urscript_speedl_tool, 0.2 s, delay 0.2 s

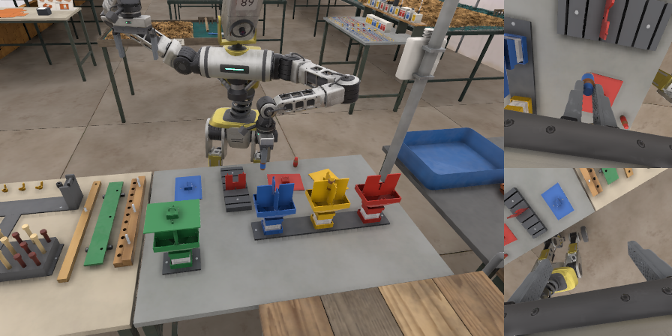R -379 334 1047, 0 100 0, -99 0 12, 110. L 61 664 918, -1 100 0, -10 0 99, 15. Base. Camera 1651, 2 61 79, 100 -3 0

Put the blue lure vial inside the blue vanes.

speedl(in_tool([0.000, 0.000, 0.000, 0.00, 0.00, 0.00]), a=5) # right
rq_move(0) # right
speedl(in_tool([-0.008, -0.154, -0.162, 0.01, 0.00, -0.04]), a=5) # left
rq_move(230) # left
set_base([0.000, 0.000, 0.00])
